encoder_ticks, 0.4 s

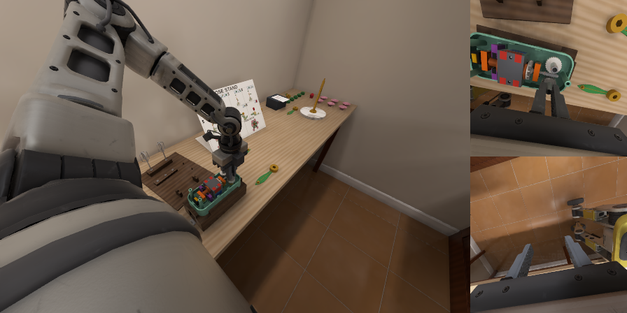R joints 103 56 -76 125 -70 106 -17, 328 -201 345, 0 0 -100, -100 0 0, 60. L joints -43 125 12 120 -83 47 -45, 349 330 134, 0 0 -100, 100 1 0, 11. Torso joints 471. Base. Head 45 42. Camera 99 59 551, 52 53 -67, 71 -71 0
3217,2684,1183,3466,1256,3249,1850,60,1555,3468,2185,3413,1099,2583,1539,11,471,0,0,2048,2561,2527

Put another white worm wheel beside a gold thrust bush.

3217,2684,1183,3466,1256,3249,1850,60,1553,3469,2185,3413,1098,2582,1541,26,471,0,0,2048,2559,2527
